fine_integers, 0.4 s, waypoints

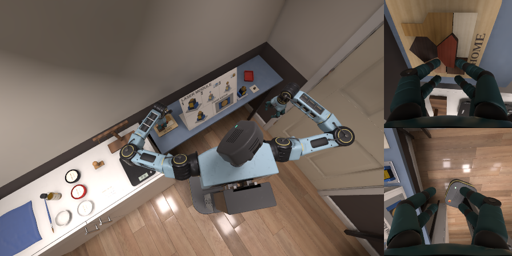R 337 -353 205, 0 0 -100, -94 -35 0, 42, tips 19 -29 131, 19 29 131, -19 29 131, -19 -29 131. L 441 352 46, 0 18 -98, -91 -40 -7, 26, tips 19 21 131, 19 -21 131, -19 -21 131, -19 21 132. Base. Camera -70 209 1206, 36 -6 -93, -17 -99 0
33718,-35283,20462,25815,-17895,27,4225,1853,-2931,13101,1857,2915,13096,-1857,2885,13071,-1857,-2861,13083,44070,35156,4622,-25068,16312,1479,2593,1879,2087,13121,1857,-2126,13145,-1857,-2130,13134,-1857,2112,13152,0,0,0

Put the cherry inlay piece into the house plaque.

33720,-35299,20458,25808,-17890,14,4184,1853,-2905,13097,1857,2980,13069,-1857,2891,13066,-1857,-2882,13084,44235,34711,4911,-25583,15721,1601,3677,1864,2850,13123,1857,-2926,13145,-1857,-2930,13134,-1857,2912,13152,-3,0,0
